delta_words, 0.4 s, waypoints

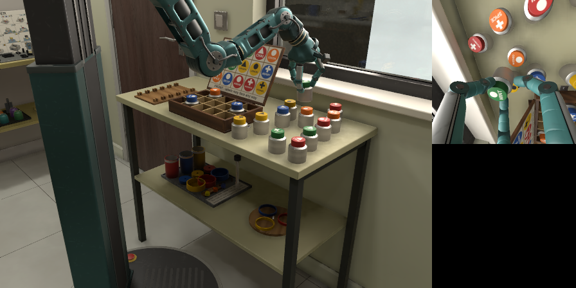R 283 372 1270, 13 97 21, -99 15 -5, 40, tips 0 -27 152, 25 15 152, -25 15 154. Base. Camera 498, -1 42 91, 100 1 0

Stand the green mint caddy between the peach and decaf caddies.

R left 144 up 13 away 2 ccw 28 tipleft 1 close 14t500510496i500500500m513492496 B500500500
